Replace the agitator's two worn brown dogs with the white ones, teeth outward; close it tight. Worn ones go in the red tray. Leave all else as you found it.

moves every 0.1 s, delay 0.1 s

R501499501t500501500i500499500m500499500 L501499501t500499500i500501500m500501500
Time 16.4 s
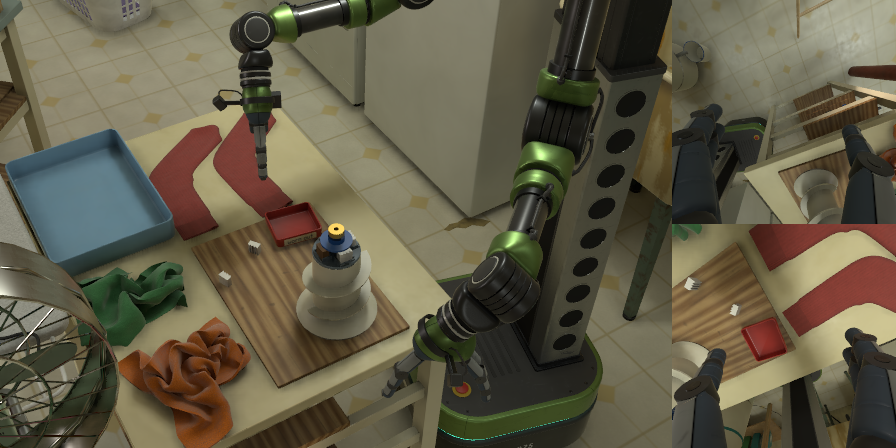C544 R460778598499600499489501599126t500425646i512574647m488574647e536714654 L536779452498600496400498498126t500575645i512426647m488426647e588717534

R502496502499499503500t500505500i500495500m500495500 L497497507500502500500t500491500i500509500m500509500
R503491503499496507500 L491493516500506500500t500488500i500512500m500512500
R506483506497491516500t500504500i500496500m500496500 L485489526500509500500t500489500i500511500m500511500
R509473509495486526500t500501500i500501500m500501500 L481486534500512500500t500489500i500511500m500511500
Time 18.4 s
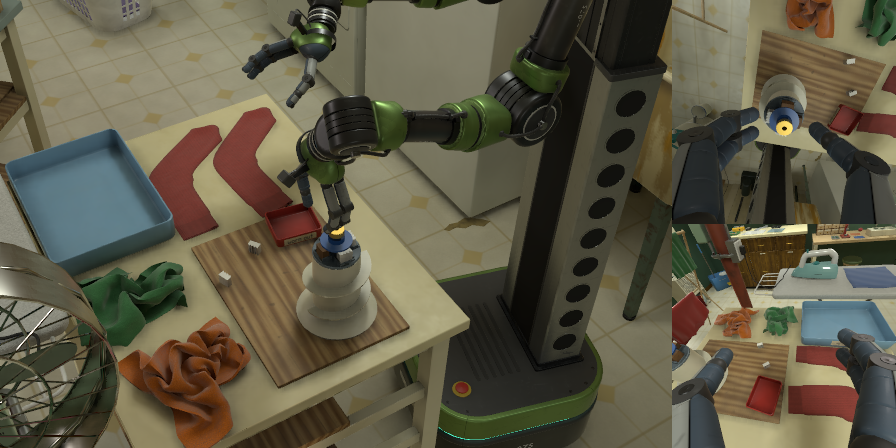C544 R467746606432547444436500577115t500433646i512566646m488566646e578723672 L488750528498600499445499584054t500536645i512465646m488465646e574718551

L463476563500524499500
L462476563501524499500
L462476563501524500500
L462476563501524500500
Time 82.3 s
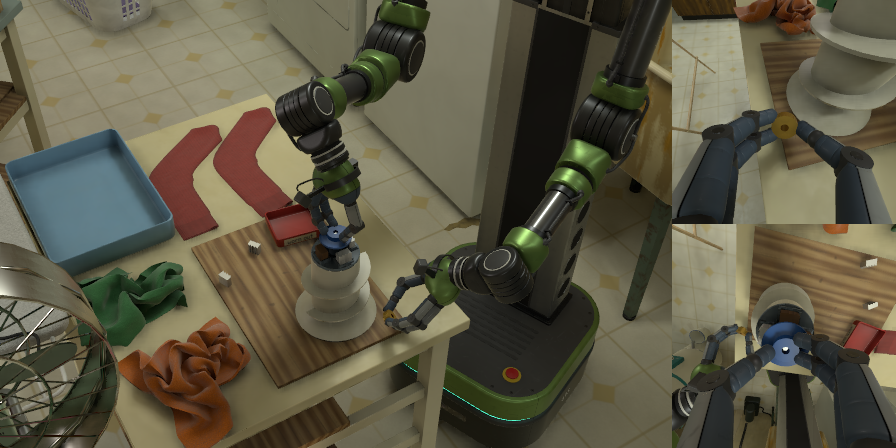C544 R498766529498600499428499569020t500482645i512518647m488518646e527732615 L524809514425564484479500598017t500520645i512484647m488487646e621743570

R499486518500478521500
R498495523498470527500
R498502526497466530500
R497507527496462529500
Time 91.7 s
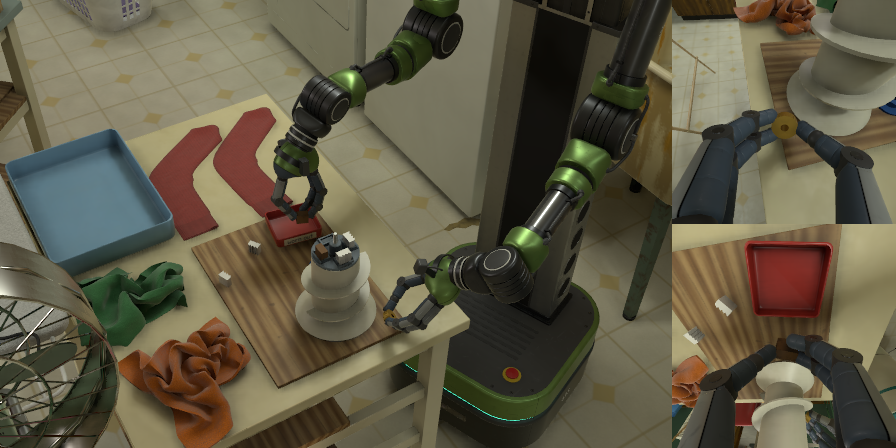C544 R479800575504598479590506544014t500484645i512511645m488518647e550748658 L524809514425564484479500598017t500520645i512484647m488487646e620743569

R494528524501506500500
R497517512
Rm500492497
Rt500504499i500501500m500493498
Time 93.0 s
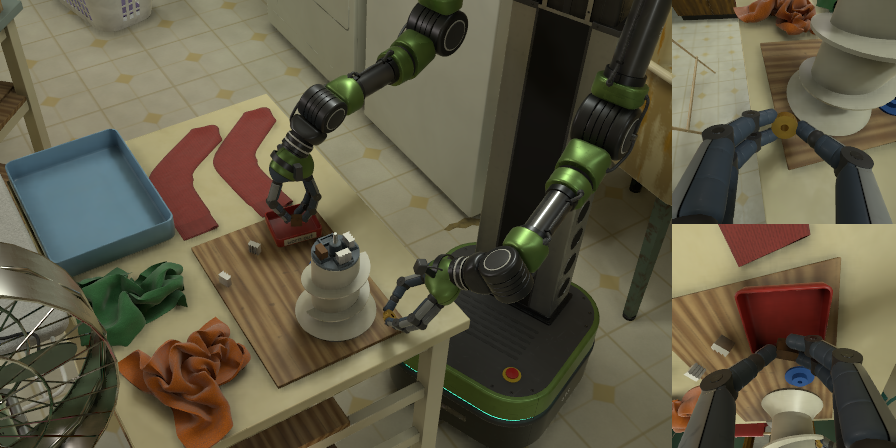C544 R476809582502598479593506537013t500484645i512510645m488519647e553748661 L524809514425564484479500598017t500520645i512484647m488487646e620743569

Rt500505498
Rt500504499i500501501m500490497
Rt500503499i500502501m500491497
R501500501t500502500i500503501m500492498
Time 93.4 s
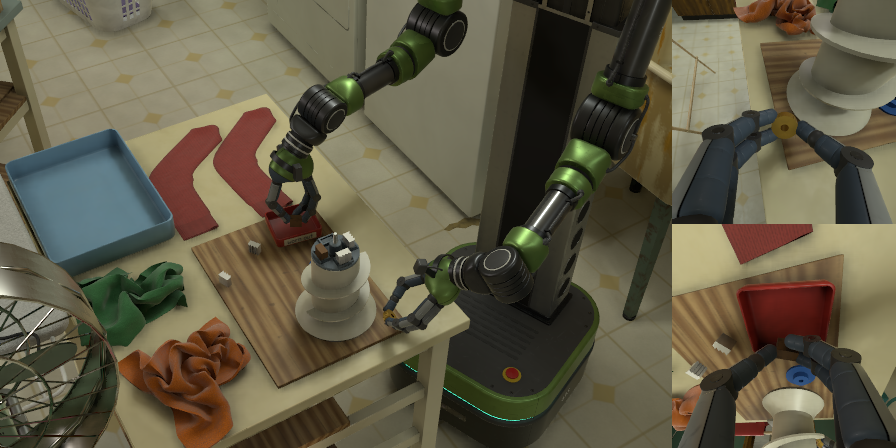C544 R476809582501598479593507537013t500484645i512510645m488519648e552748661 L524809514425564484479500598017t500520645i512484647m488487646e620743569

R501506501t500501500i500503501m500493498
R501512501i500503501m500494498
R501518500m500495498
R501519500500501499500i500502500
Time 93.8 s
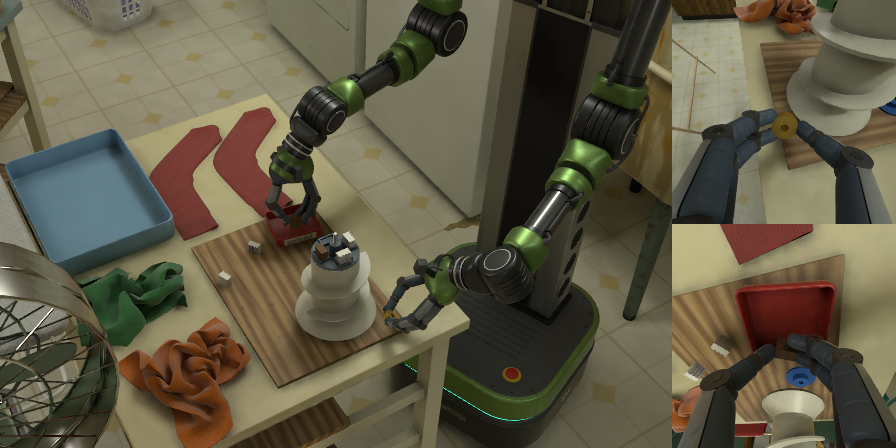C544 R476811582501598479593507537016t500482646i512513646m488518647e552748661 L524809514425564484479500598017t500520645i512484647m488487646e620743569

R501514500t500502499
hold
R501503501500500500500t500505498i500499499m500494498
Rt500508498i500496499m500492498
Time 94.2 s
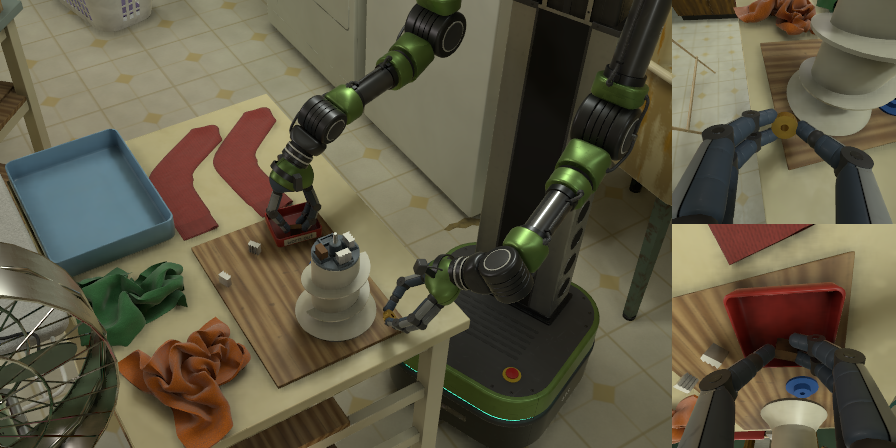C544 R476816581502598479593506537017t500482646i512514646m488518647e552748660 L524809514425564484479500598017t500520645i512484647m488487646e620743569

Rt500511496i500494498m500489496
Rm500488496
Rt500507497i500498499m500491497
Rt500502499i500502500m500497499
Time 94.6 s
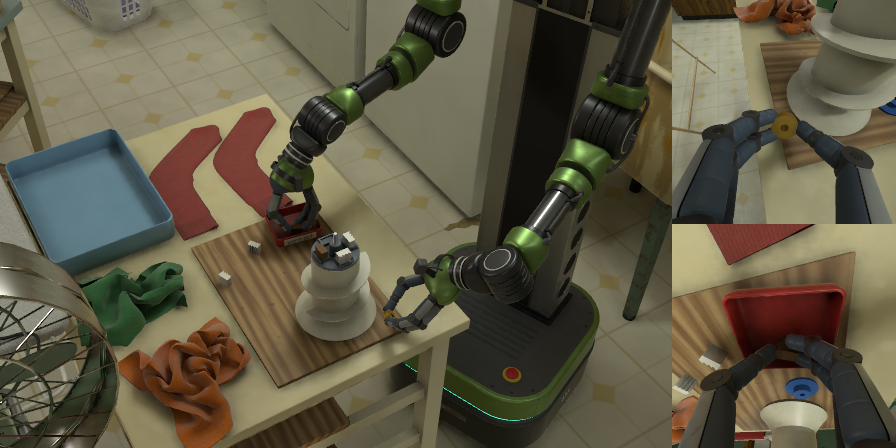C544 R476816582502598479593506537013t500484645i512509644m488519647e552748660 L524809514425564484479500598017t500520645i512484647m488487646e620743569

Rt500498500i500504501m500501500
Rt500497501i500505501m500502500
Rt500496501i500505501m500503500
Rt500495500i500506501m500504500
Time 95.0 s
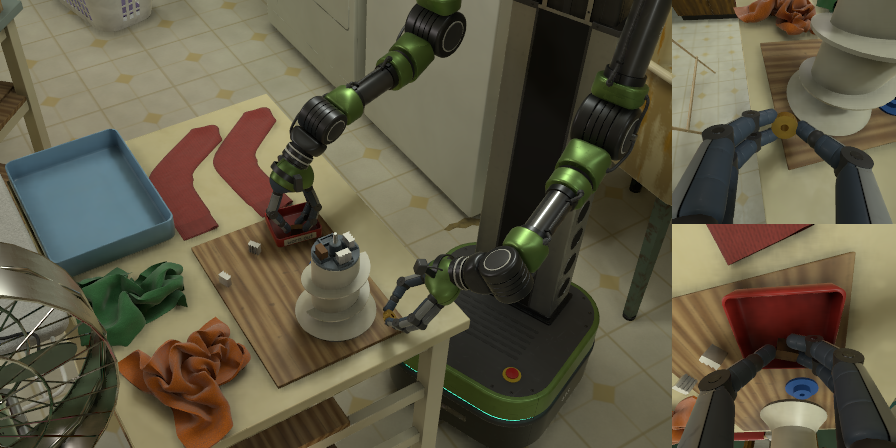C544 R476816582502598479593506537017t500482645i512512645m488520647e552748660 L524809514425564484479500598017t500520645i512484647m488487646e620743569

Ri500507501m500502500
Ri500506501m500500499
R500498501
R500492501
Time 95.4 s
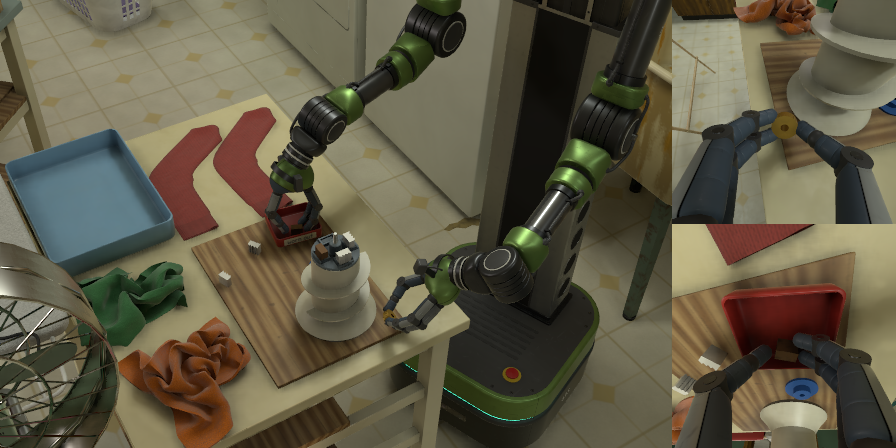C544 R476816582502598479593506537027t500478645i512520646m488522647e552748660 L524809514425564484479500598017t500520645i512484647m488487646e620743569

R499486500500501500500t500498500i500503500m500501500
R494480494500504500500
R487478487500509499500
R478482478500515498500m500501500
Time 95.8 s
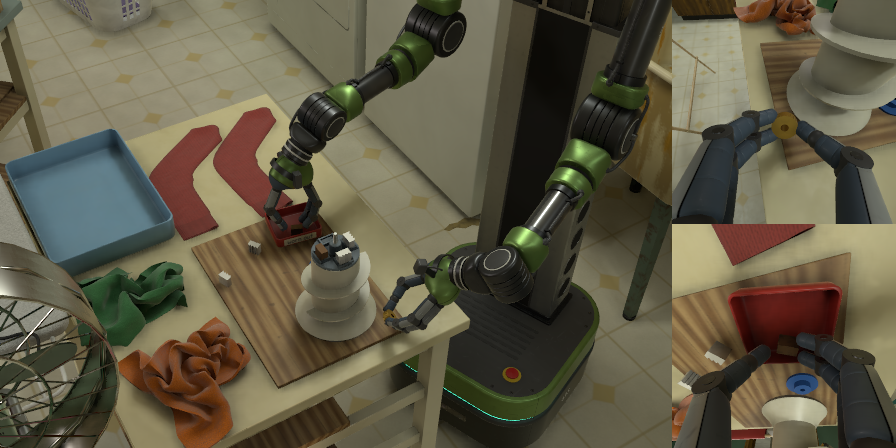C544 R476813581502598479593506536029t500476645i512522646m488523646e552748660 L524809514425564484479500598017t500520645i512484647m488487646e620743569

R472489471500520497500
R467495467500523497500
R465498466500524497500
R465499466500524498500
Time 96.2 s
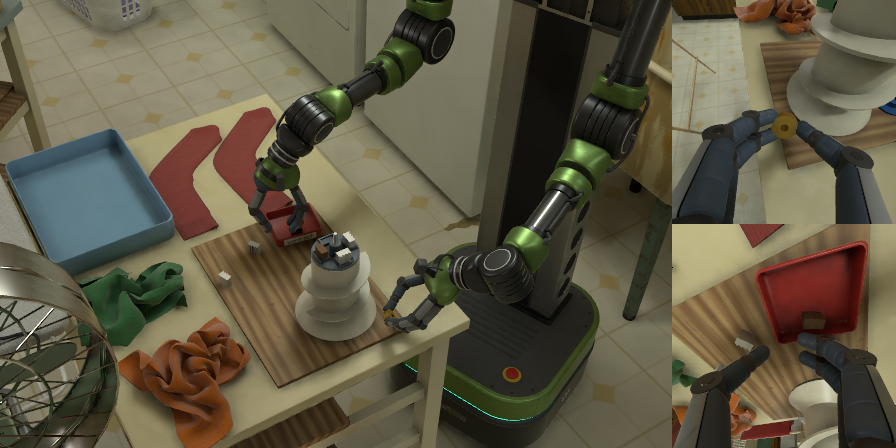C544 R468809573501598479598503518031t500476645i512523646m488523647e543747651 L524809514425564484479500598017t500520645i512484647m488487646e620743569

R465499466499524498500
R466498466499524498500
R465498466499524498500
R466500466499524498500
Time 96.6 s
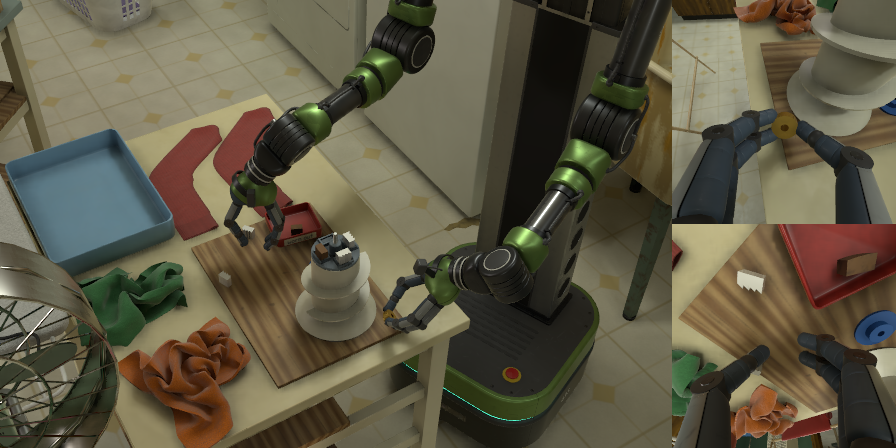C544 R456809562498598479600500492031t500476645i512523646m488523647e532743638 L524809514425564484479500598017t500520645i512484647m488487646e621743570

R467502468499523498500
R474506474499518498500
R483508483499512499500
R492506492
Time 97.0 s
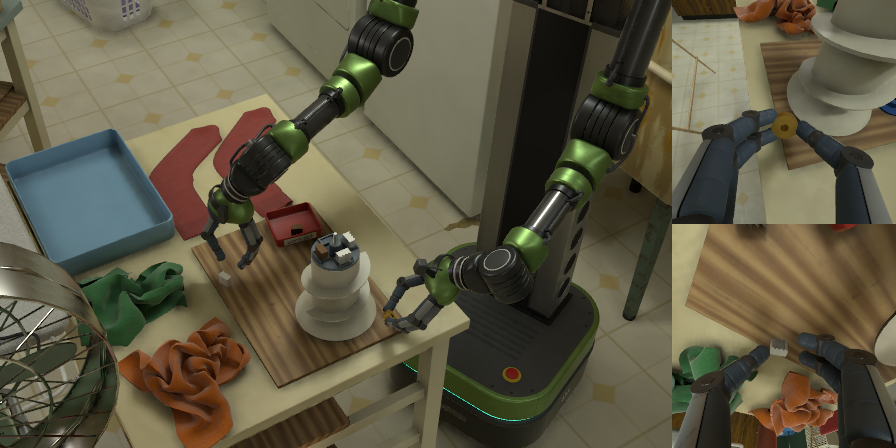C544 R446810552496598478595497467031t500476645i512523646m488523647e520734623 L524809514425564484479500598017t500520645i512484647m488487646e621743570

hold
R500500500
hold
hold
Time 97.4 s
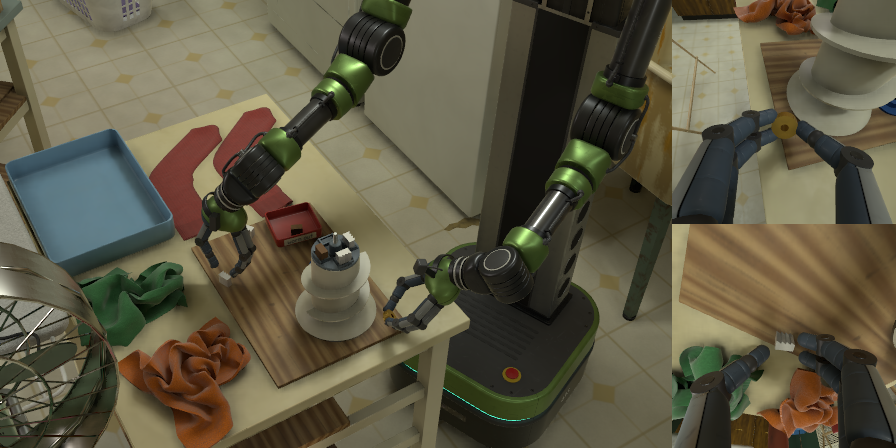C544 R443812550495597478593497463031t500476645i512523646m488523647e516730619 L524809514425564484479500598017t500520645i512484647m488487646e621744570

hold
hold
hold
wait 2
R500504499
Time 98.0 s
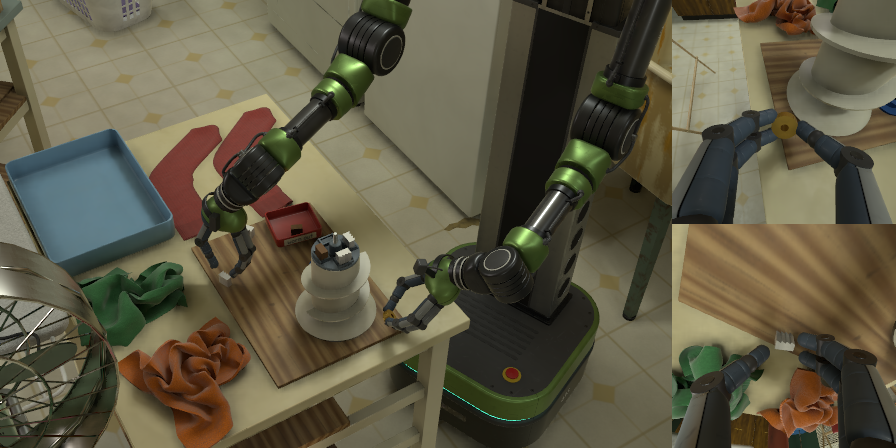C544 R443812550495597478593497463031t500476645i512523646m488523647e516730618 L524809514425564484479500598017t500520645i512484647m488487646e621743570

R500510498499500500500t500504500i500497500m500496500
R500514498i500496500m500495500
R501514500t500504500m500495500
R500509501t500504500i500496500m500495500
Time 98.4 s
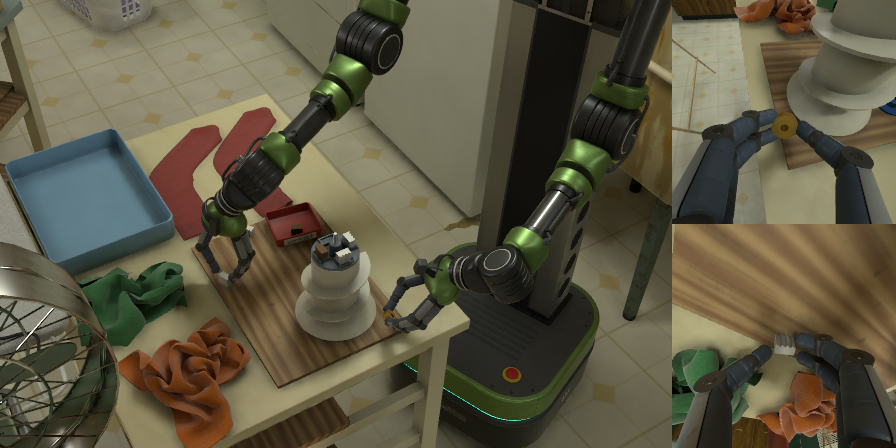C544 R443815549495597477593496463025t500479645i512520646m488520647e515729617 L524809514425564484479500598017t500520645i512484647m488487646e621743570

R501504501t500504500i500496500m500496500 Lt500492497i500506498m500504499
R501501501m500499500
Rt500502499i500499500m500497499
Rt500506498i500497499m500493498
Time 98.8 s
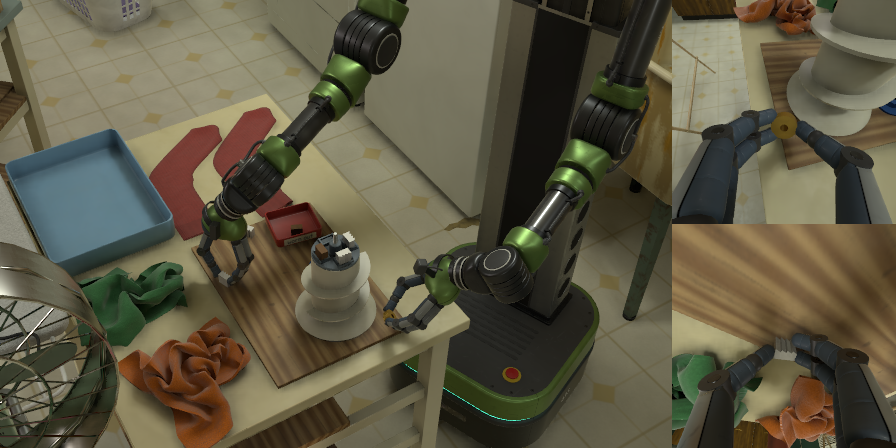C544 R443817549495597477593496463019t500482645i512517646m488518647e514728616 L524809514425564484479500598017t500520644i512484647m488486646e621743570

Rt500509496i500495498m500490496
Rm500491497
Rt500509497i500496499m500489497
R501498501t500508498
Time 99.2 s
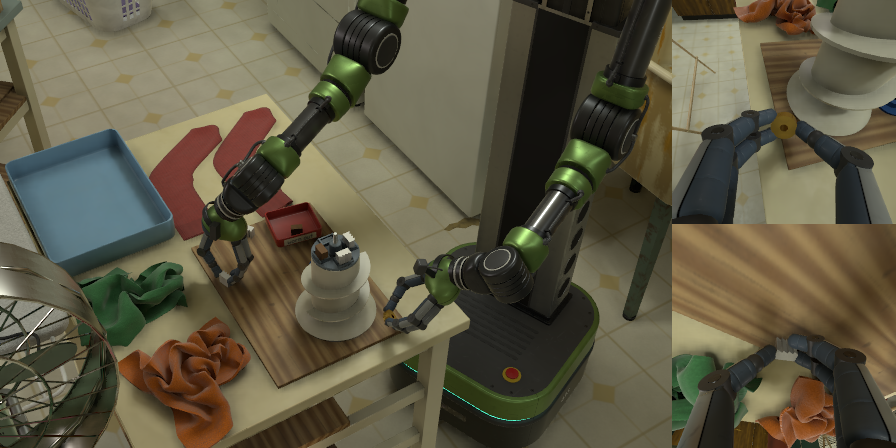C544 R443817549495597477593496463014t500484644i512512644m488518647e514728616 L524809514425564484479500598017t500520644i512484647m488486647e621743570

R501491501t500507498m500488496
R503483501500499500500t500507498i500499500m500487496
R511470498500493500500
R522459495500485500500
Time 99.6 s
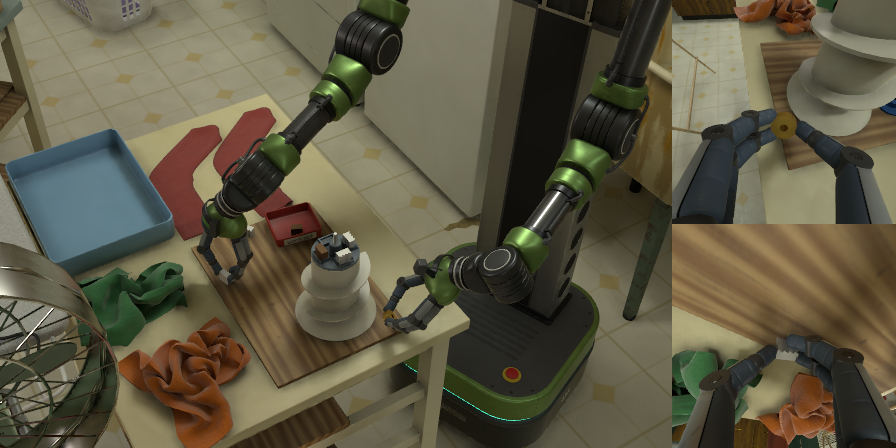C544 R443814549495597477593496463013t500484644i512511644m488519647e515729617 L524809514425564484479500598017t500520644i512484647m488486647e621743570

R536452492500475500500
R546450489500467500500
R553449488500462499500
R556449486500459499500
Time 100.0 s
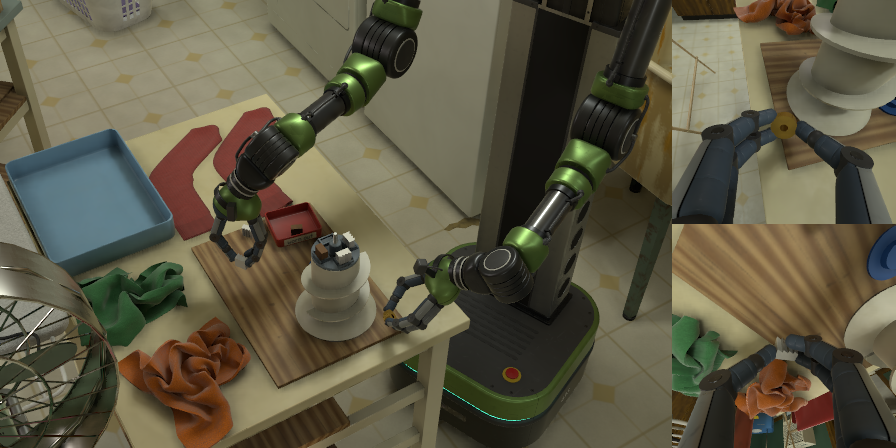C544 R456798545502597477600496494013t500484644i512510644m488518647e525737626 L524809514425564484479500598017t500520644i512484647m488486647e621743570

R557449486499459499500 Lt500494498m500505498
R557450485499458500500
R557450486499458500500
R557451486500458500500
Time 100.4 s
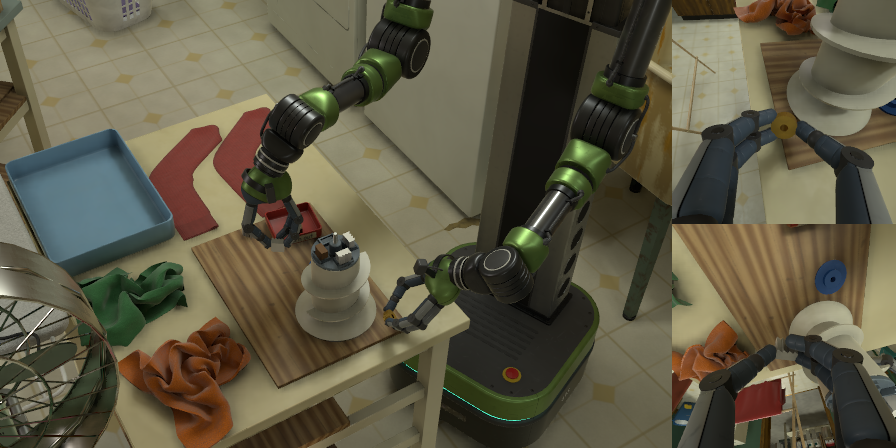C544 R474783541512597480592496538013t500484644i512510644m488518647e531740630 L524809514425564484479500598017t500520644i512484647m488486646e621743570

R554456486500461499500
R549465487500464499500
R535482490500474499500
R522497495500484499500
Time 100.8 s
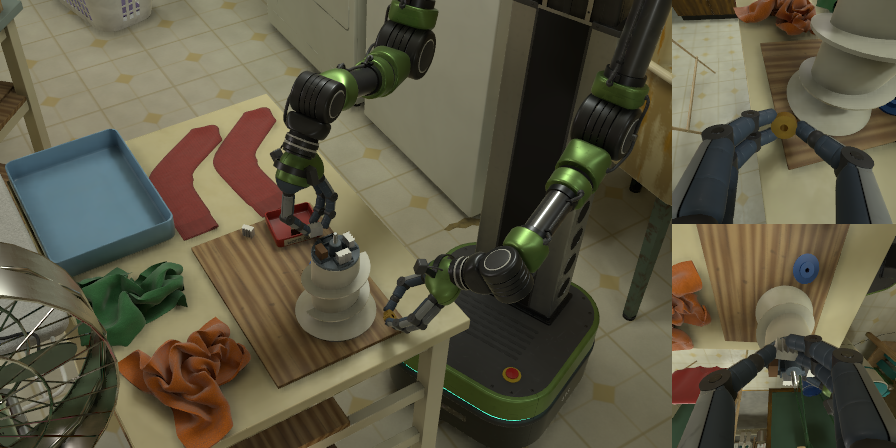C544 R490771536519597487571496570013t500484645i512510644m488518647e533740628 L524809514425564484479500598017t500520644i512484647m488486646e621743570

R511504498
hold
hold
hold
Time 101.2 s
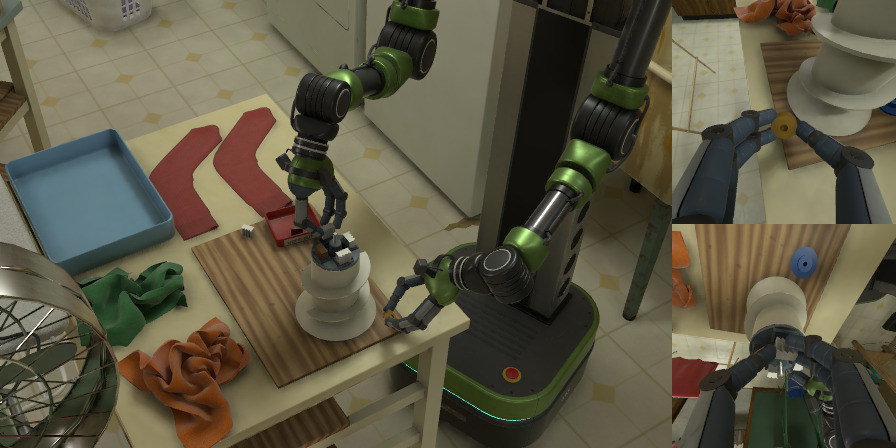C544 R493772536520597488566495575013t500484645i512510644m488518647e534740628 L524809514425564484479500598017t500520644i512484647m488486646e621743570

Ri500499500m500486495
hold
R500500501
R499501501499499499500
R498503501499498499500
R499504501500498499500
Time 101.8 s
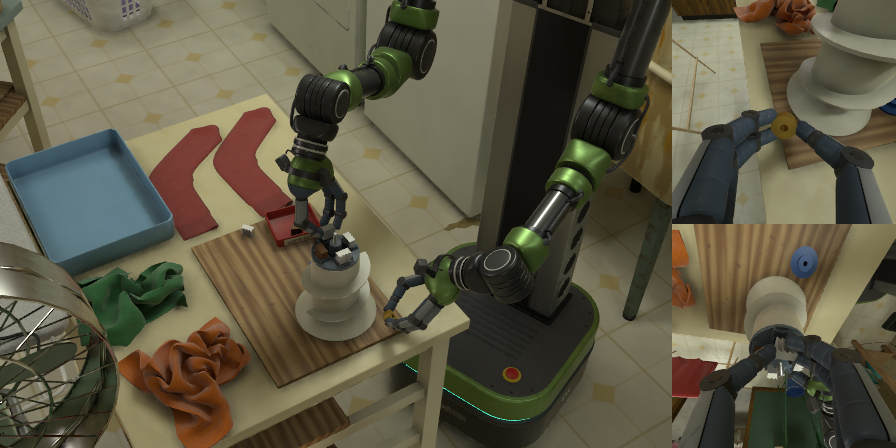C544 R492773536521597488566495575013t500484645i512509644m488518647e534740628 L524809514425564484479500598017t500520644i512484647m488486646e621743570

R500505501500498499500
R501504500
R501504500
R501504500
